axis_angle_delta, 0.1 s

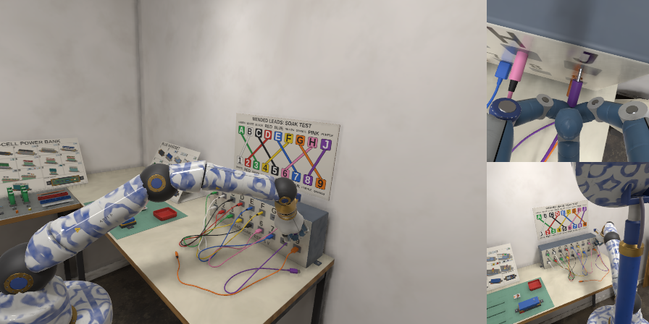R 714 -273 114, 52 14 -84, -18 -95 -27, 9, tips 0 -6 133, 4 9 133, 19 -10 98. Base. Camera 30 -677 561, 70 67 -24, 70 -71 6

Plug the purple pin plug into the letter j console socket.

position: 0.2 -0.1 0.9; rotation: 0.09 -1.00 0.00 1.6; gripper: 0.0; thumb: 0.0 0.7 -0.6; index: -0.4 -0.8 -0.4; middle: 0.0 0.0 0.0
base: 0.0 0.0 0.0
